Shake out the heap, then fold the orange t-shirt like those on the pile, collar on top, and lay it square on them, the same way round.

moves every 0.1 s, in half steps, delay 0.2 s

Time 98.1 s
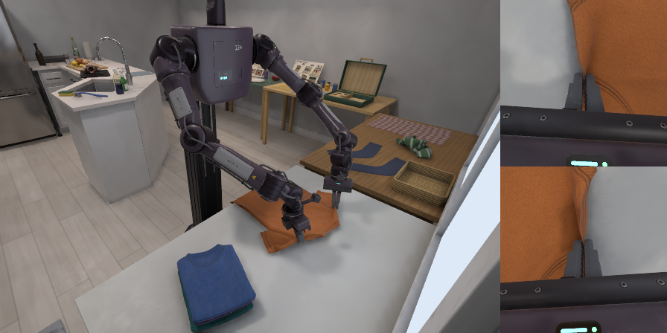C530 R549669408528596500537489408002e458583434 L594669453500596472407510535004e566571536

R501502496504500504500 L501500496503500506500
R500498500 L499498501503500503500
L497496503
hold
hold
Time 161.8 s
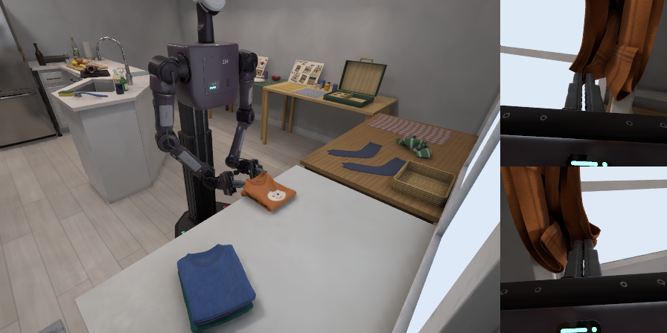C530 R498661482581470450478405521002e406618506 L522662508552469420522595478004e493618598

R499500501
hold
hold
hold
hold
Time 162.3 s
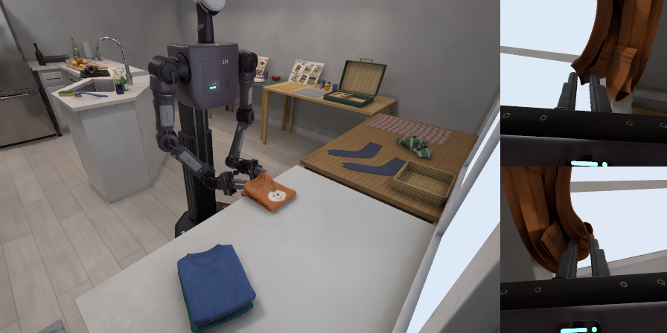C530 R498661482581469450478405522016e407619506 L522662507552470420522595478016e493618598

hold
R493500507e490500510 L493502507
R487504513e486500517 L487504513e486500508
R483506517e491500520 L483506517e479498510
R481506518e493498521 L481506518e477498505
R481508518e491498525 L481506518e479498504
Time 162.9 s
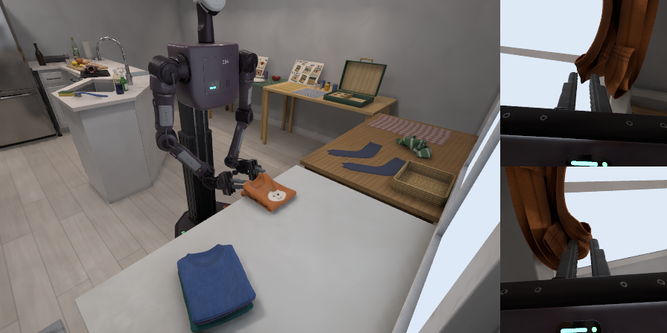C530 R496662484581470450478405522016e405619508 L520663509552470420522595478016e491618599

R481508518501500501500e487496524 L481506518e480496508
R480510520504500504500e473494512 L481508518504500504500e490494521
R480510520508500509500e460492502 L481508518508500509500e502492537
R480510517511500511500e453490495 L483510517513500510500e509492544
R481510515511500511500e456490492 L483508514511500511500e511490543
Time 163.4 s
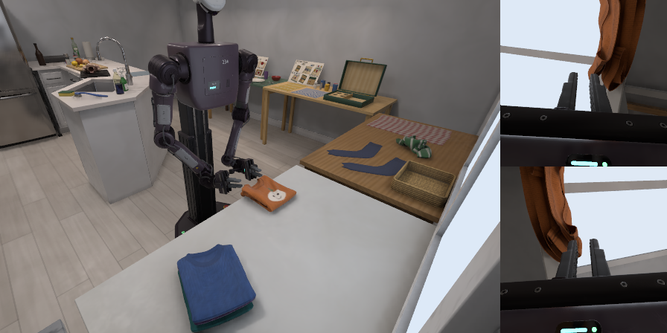C530 R491665489582473449480404519016e401618514 L515665514553473420520596480016e486618602

R483510514511500511500e463492494 L483508514511500511500e508492540
R487508513508500509500e470492495 L486506511510500510500e505492531
R491506508506500506500 L491502506e503496517
hold
hold
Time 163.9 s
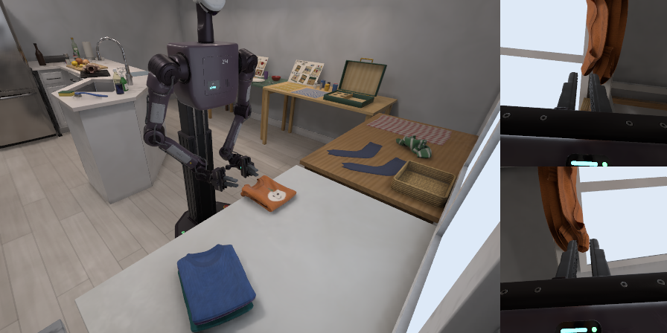C530 R487668493584486447490401510016e390615513 L511668517555486418510599490016e489615613

hold
hold
L499500501
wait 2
R501502499501500501540 L500502500501500501540
R501504499503500503540 L501504499503500503540e498496510
R500504497503500503540 L500504497504500504540e497496511
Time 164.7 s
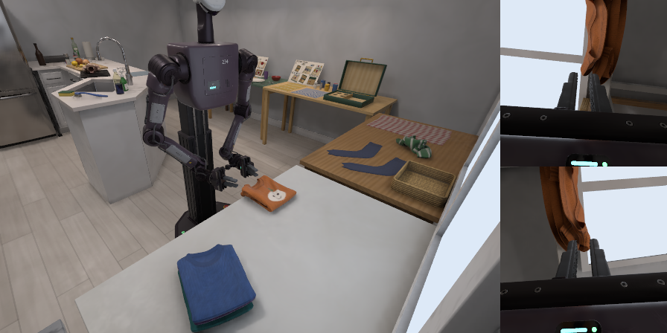C530 R487668493584487447490401509016e389615513 L511668517555486418510599490016e489615613

R500504497504500504540 L500506497504500504540e498496510
R500506497504500504540 L500506497504500504540e501496507
R500506497504500504540 L501506499504500504540
R500504497504500504540 L501506499504500504540
R500504497503500503540 L501504499504500504533
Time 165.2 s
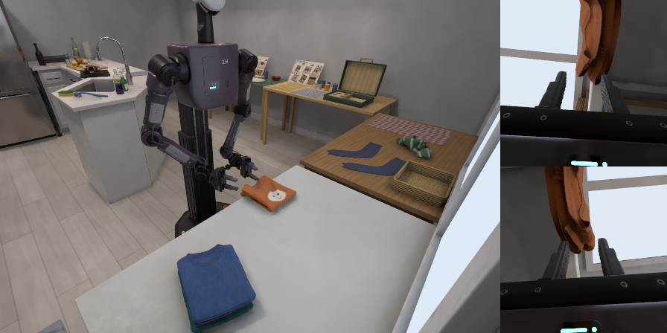C530 R487669492584491447493400506046e388614511 L511669517555491417506600494053e488614616

R499502499501500501533 L500502500
hold
hold
hold
hold
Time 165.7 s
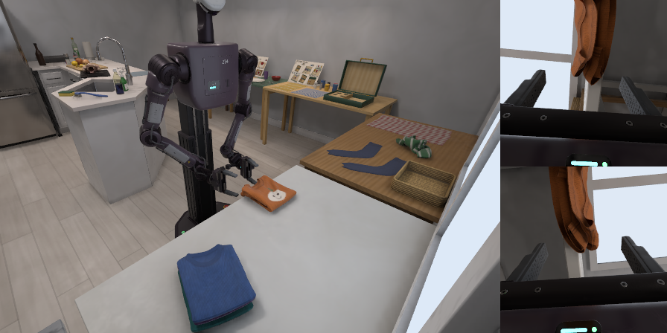C530 R487670491584494447496400504100e387614510 L512670516556495417504600496100e489614616

hold
R509500494501500501500 L504500493
R516500487 L513500485501500501500
R519500482501500501500 L519500482
R520500480503500503500 L520500480501500501500
R523500480 L520500478503500503500
R523500480501500501500 L521500479
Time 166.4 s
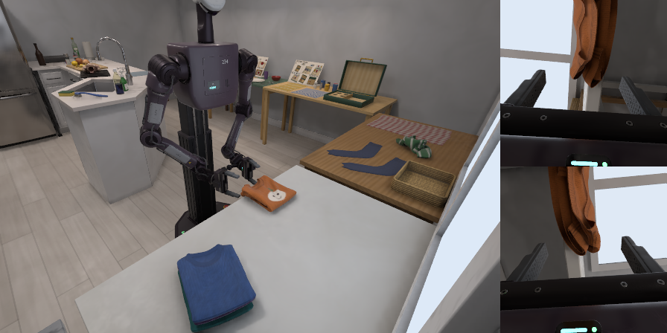C530 R490670489584496447497400503100e388614508 L514670513556496417503600497100e491614615

R523500480503500503500 L521500479501500501500
R520500480 L520500480503500503500
R517500483501500501500 L517500480
R516500487 L514500483501500501500
hold
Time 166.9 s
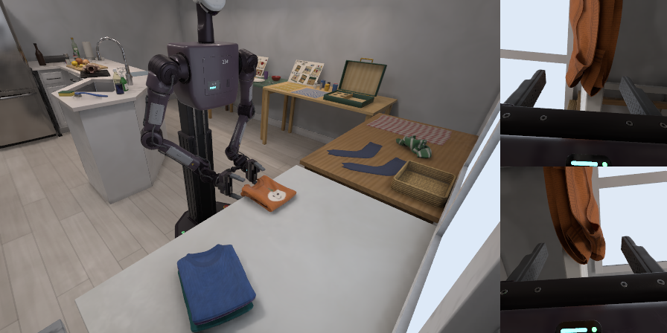C530 R497671483585499447499400500100e390615505 L520671507556499417501600499100e494615613

R501498499
hold
hold
R499500501500500500497 L500500500500500500497
hold
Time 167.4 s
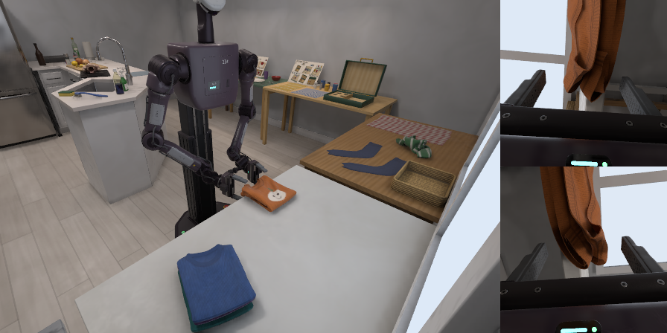C530 R499671481584499446499400500100e392615504 L522671505556500417500600500100e495615612

hold
hold
R499498501500500500497 L499498501500500500497
hold
R499500501499500501497 L499498501500500500497
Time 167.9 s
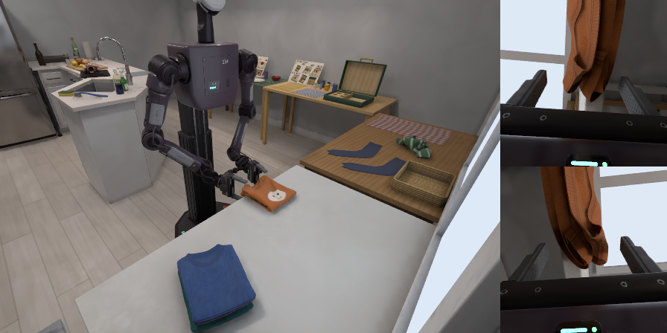C530 R499671481584500446499400500097e392615504 L522671505556500417500600500097e496616612

hold
R499498501500500500497 L500500503500500500497
hold
R499498501500500500497 L499498501499500499497
hold
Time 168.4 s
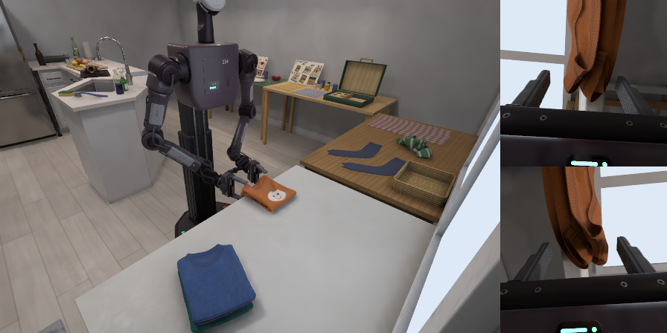C530 R499671481584500446500400500088e391615504 L522671505556500417500600500089e496615612

R499500501500500500497 L499498501500500500497
hold
R499498501500500500497 L499500501500500500497
hold
R499500501500500500497 L499498501500500500497
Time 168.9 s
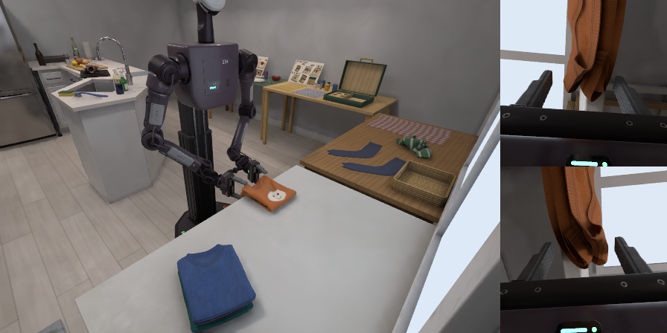C530 R499671481584500446500400500082e391615504 L522671505556500417500600500083e496615612

hold
R499498501500500500497 L499500501500500500497
hold
R499498501500500500497 L499498501500500500497
hold
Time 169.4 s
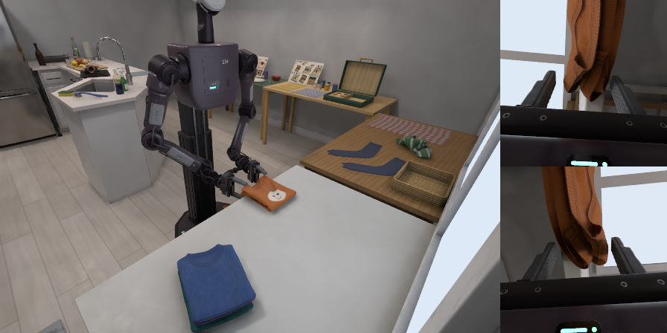C530 R499671481584500446500400500073e391615503 L522671505556500417500600500074e496615612

R499500501499500499497 L499498501500500500497
hold
R500498500500500500497 L499500501500500500497
hold
R499498501500500500497 L499498501499500499497
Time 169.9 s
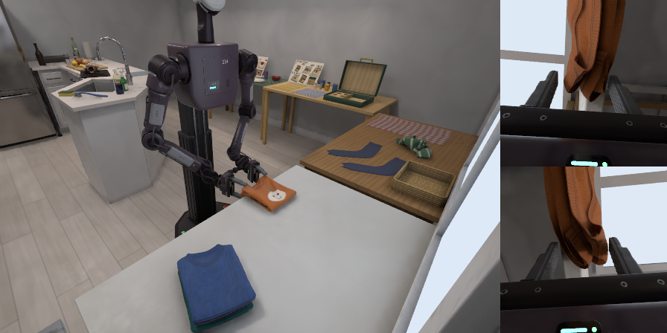C530 R499671481584500446500400500067e392615504 L522671505556500417500600500068e496615612

hold
R499500501500500500497 L500498500500500500497
hold
R499498501500500500497 L499500501500500500497
hold
